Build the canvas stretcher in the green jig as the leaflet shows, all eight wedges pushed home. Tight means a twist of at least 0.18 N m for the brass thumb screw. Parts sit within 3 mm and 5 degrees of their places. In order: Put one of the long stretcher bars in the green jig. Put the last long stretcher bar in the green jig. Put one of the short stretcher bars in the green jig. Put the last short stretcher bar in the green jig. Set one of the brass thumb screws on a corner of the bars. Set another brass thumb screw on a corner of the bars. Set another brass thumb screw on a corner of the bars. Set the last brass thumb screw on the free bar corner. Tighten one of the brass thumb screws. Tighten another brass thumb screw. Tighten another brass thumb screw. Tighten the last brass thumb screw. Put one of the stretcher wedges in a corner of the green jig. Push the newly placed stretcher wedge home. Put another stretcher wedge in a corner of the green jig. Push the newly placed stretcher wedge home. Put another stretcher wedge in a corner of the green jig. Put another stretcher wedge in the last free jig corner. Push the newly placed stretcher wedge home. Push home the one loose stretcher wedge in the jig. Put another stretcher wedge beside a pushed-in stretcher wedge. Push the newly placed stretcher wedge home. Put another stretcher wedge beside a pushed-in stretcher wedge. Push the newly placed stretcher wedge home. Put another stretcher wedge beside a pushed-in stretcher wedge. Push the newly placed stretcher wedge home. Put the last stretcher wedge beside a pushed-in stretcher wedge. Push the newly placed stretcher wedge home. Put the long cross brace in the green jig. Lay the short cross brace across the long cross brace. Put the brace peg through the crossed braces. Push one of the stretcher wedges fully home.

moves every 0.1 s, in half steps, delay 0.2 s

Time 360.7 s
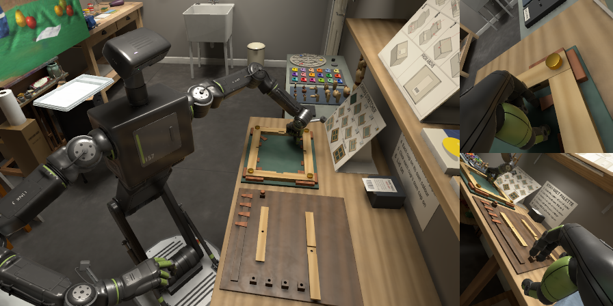C538 R447692362540586531570449551036t515522624i524572625m506572625r490540566l478539559e345645356 L576722568499600500507500400018t514476624i514430625m506456574r490460566l478461560e519630558

L508504500
L508504500t502500500i501499501
hold
hold
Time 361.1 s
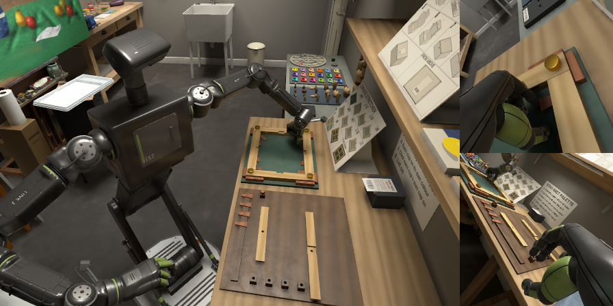C538 R447692362540586531570449551036t515522624i524572625m506572625r490540566l478539559e345645356 L577722569499600499507500400018t514477624i514430625m506456574r490460566l478461560e519630557

hold
hold
Lt499500500i501499500
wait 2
L500504498
L494502499
L492494498
